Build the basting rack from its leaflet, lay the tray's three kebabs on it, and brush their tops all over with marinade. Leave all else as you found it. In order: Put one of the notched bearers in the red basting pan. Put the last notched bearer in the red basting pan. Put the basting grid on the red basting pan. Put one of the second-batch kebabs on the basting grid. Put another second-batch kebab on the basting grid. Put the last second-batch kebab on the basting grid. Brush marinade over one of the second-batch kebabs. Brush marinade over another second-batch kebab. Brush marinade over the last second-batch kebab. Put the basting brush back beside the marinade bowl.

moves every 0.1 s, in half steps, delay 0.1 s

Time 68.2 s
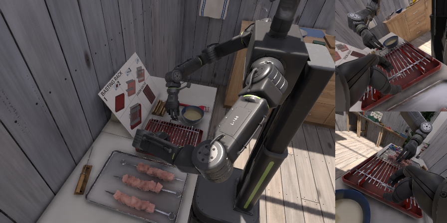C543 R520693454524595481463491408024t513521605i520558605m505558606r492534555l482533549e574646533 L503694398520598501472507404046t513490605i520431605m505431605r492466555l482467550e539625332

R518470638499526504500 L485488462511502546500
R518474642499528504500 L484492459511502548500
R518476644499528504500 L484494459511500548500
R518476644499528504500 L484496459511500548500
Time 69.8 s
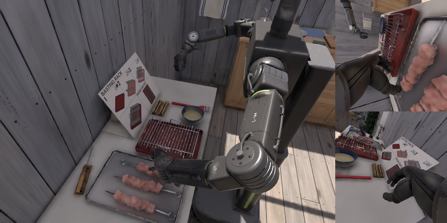C543 R528677539498596473418483445024t513521605i520558605m505558606r492534555l482533550e619623563 L492696378442579521466500406046t513490605i520431605m505431605r492466555l482467550e554611319

R504496515 L502500500
R503498505502502500500
R502498500
hold
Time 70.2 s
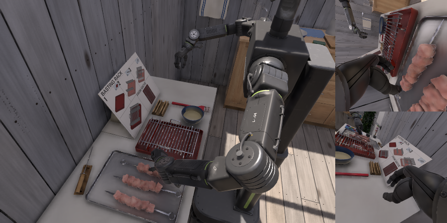C543 R528677542497596473417483446024t513521605i520558605m505558606r492534555l482533550e619622563 L492696378442579521466500406046t513490605i520431605m505431605r492466555l482467550e554611319

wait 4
R504500501 L502498500
R504500503
hold
L502500500
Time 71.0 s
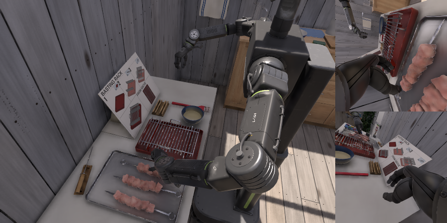C543 R529677542497596474417483446024t513521605i520558605m505558606r492534555l482533550e619622563 L492696379442579521466500406046t513490605i520431605m505431605r492466555l482467550e554611319

hold
hold
L502498500
hold
Le510512497
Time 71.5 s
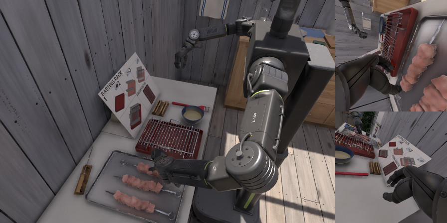C543 R529677543497596474417483446024t513521605i520558605m505558606r492534555l482533550e619622563 L492696379442579521466500406046t513490605i520431605m505431605r492466555l482467550e554611319

Le517520496
Le523526495
Le527532496
Le533540497
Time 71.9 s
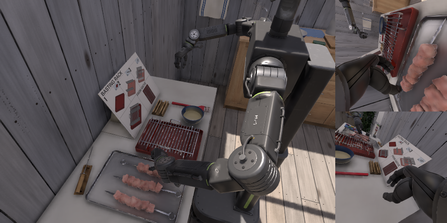C543 R529677543497596474417483446024t513521605i520558605m505558606r492534555l482533550e619622563 L492696379443579521466500406046t513490605i520431605m505431605r492466555l482467550e557614319

L502500498e538552500
Le548564503
Le555576508
Le562592519
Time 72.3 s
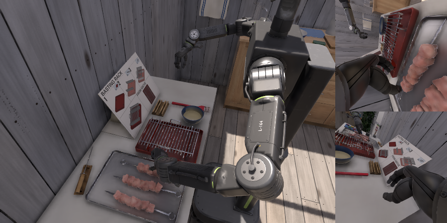C543 R529677543497596474417483446024t513521605i520558605m505558606r492534555l482533550e619622563 L492696379443579521466500406046t513490605i520431605m505431605r492466555l482467550e562621319

Le566606532
Le566618548
L501500496e559624565
L501500496e551622580
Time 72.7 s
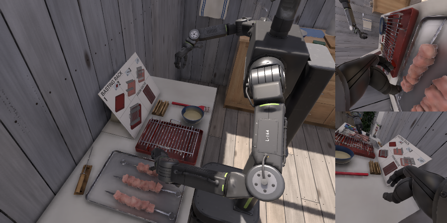C543 R529677542497596474417483446024t513521605i520558605m505558606r492534555l482533550e619622563 L492696379442579521466501406046t513490605i520431605m505431605r492466555l482467550e574641325

Le535592568
hold
L502500500
hold
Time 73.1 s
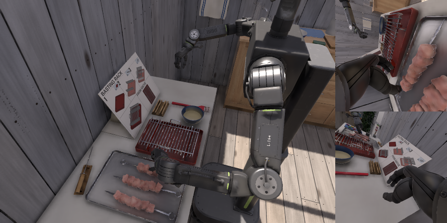C543 R529677543497596474417483446024t513521605i520558605m505558606r492534555l482533550e619622563 L492696379442579521466500406046t513490605i520431605m505431605r492466555l482467550e579653334

hold
hold
L502504500
L502512498
L502524498
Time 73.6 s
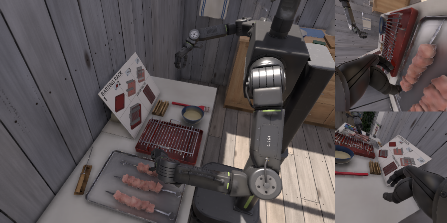C543 R529677543497596474417483446024t513521605i520558605m505558606r492534555l482533550e619622563 L492696379442579521466500406046t513490605i520431605m505431605r492466555l482467550e579653334

L503534496
L505544497500498502500
L504548499
L504550499
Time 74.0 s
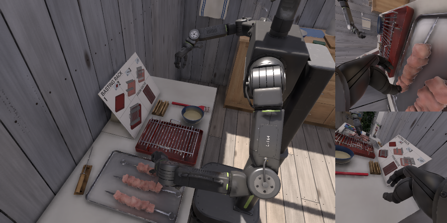C543 R529677543497596474417483446024t513521605i520558605m505558606r492534555l482533550e619622563 L492702378442579521467500406046t513490605i520431605m505431605r492466555l482467550e579655336

L502546500500500500500
L502538500
L502528498
L502516498
